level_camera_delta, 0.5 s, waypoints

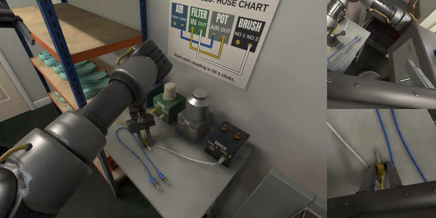R -67 616 481, 22 90 -37, -87 0 -49, 26. L -409 169 458, 65 50 -58, -53 -24 -81, 110. Camera 631, 1 66 75, 100 -2 0

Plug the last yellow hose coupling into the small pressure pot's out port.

R497500506500500500500 L500500500
